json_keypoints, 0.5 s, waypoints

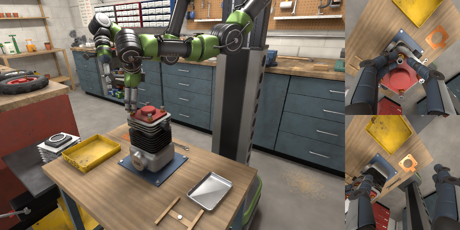R 534 -335 310, 0 0 -100, -59 -81 0, 126, tips 0 -75 146, 12 74 147, -12 74 147. L 582 -145 257, 8 -10 -99, -80 -60 0, 18, tips 0 18 146, 12 -18 146, -12 -17 146. Base. Camera 1027 395 549, -70 -56 -44, -61 79 -4
{"right": {"points": [534.3, -334.5, 430.3, 577.5, -275.6, 310.3, 491.4, -393.7, 310.4], "thumb": [0.0, -74.9, 145.6], "index": [11.5, 73.7, 146.7], "middle": [-11.5, 73.7, 146.7]}, "left": {"points": [572.5, -132.5, 375.8, 566.6, -156.0, 256.7, 596.9, -133.5, 256.8], "thumb": [0.0, 17.7, 145.5], "index": [11.5, -17.5, 146.5], "middle": [-11.5, -16.8, 146.4]}, "base": [0.0, 0.0, 0.000]}

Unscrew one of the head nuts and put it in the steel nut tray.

{"right": {"points": [534.8, -335.3, 429.9, 578.2, -276.4, 310.0, 492.0, -394.4, 309.9], "index": [11.5, 73.6, 146.8], "middle": [-11.5, 73.6, 146.7]}, "left": {"points": [578.1, -124.7, 375.7, 573.2, -145.3, 257.1, 592.5, -139.9, 257.1], "thumb": [0.0, 7.8, 145.5], "index": [11.5, -7.0, 146.9], "middle": [-11.5, -8.0, 146.9]}, "base": [-0.6, -0.5, 0.000]}
